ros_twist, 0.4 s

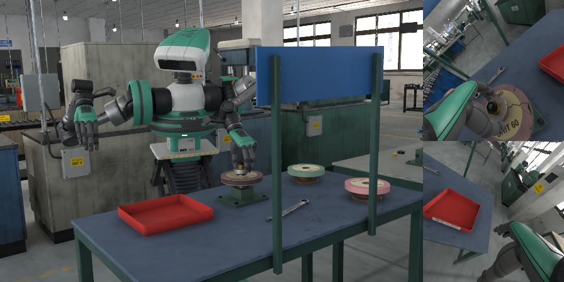R 373 -417 232, 0 1 -100, 100 1 0, 96, tips 15 -12 123, 21 106 124, 4 106 125, -13 107 122, -28 104 102. L 497 78 122, 0 0 -100, -96 -27 0, 52, tips 15 -13 125, 24 -80 125, 6 -79 125, -10 -41 57, -22 -40 52. Base. Camera 1863 -479 475, -94 31 -17, 32 95 -4

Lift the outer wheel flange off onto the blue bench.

right_twist: {linear: {x: 0.000, y: 0.000, z: 0.000}, angular: {x: 0.00, y: 0.00, z: 0.00}}
right_gripper: {position: 0.096}
right_thumb: {thumb_x: 0.000, thumb_y: 0.000, thumb_z: 0.000}
right_index: {index_x: 0.000, index_y: 0.000, index_z: 0.000}
right_middle: {middle_x: 0.000, middle_y: 0.000, middle_z: 0.000}
right_ring: {ring_x: 0.000, ring_y: 0.000, ring_z: 0.000}
right_little: {little_x: 0.000, little_y: 0.000, little_z: 0.000}
left_twist: {linear: {x: 0.002, y: 0.000, z: 0.053}, angular: {x: 0.00, y: 0.00, z: 0.00}}
left_gripper: {position: 0.037}
left_thumb: {thumb_x: 0.000, thumb_y: 0.000, thumb_z: 0.000}
left_index: {index_x: 0.000, index_y: 0.000, index_z: 0.000}
left_middle: {middle_x: 0.000, middle_y: 0.000, middle_z: 0.000}
left_ring: {ring_x: -0.002, ring_y: -0.004, ring_z: -0.003}
left_little: {little_x: 0.000, little_y: 0.000, little_z: 0.000}
cmd_vel: {linear: {x: 0.000, y: 0.000}, angular: {z: 0.000}}
